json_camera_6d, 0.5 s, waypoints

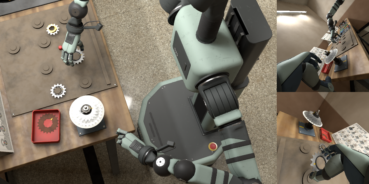R -242 -140 1682, 9 45 89, -50 79 -35, 64, tips 12 2 104, 18 78 105, 3 79 105, -11 75 102. L -47 168 1496, -39 5 92, 69 68 25, 31, tips 13 -9 91, 13 -69 91, 5 -37 62, -8 -34 56. Base. Camera 2453, 1 -37 -93
{"right": {"position": [-0.242, -0.140, 1.682], "rotation": [0.861, 0.415, -0.295, -0.501, 0.791, -0.351], "gripper": 0.064, "thumb": [0.012, 0.002, 0.104], "index": [0.018, 0.078, 0.105], "middle": [0.003, 0.079, 0.105], "ring": [-0.011, 0.075, 0.102]}, "left": {"position": [-0.047, 0.168, 1.496], "rotation": [0.607, -0.736, 0.301, 0.692, 0.675, 0.254], "gripper": 0.031, "thumb": [0.013, -0.009, 0.091], "index": [0.013, -0.069, 0.091], "middle": [0.005, -0.037, 0.062], "ring": [-0.008, -0.034, 0.056]}, "base": [0.000, 0.000, 0.000]}

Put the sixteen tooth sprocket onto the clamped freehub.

{"right": {"position": [-0.213, -0.060, 1.558], "rotation": [0.861, 0.414, -0.296, -0.501, 0.791, -0.351], "gripper": 0.049, "thumb": [0.013, 0.007, 0.105], "index": [0.018, 0.076, 0.105], "middle": [0.003, 0.077, 0.105], "ring": [-0.010, 0.073, 0.102]}, "left": {"position": [-0.047, 0.168, 1.496], "rotation": [0.607, -0.736, 0.301, 0.692, 0.675, 0.255], "gripper": 0.031, "thumb": [0.012, -0.009, 0.091], "index": [0.013, -0.068, 0.091], "middle": [0.005, -0.037, 0.062], "ring": [-0.008, -0.033, 0.056]}, "base": [0.000, 0.000, 0.000]}
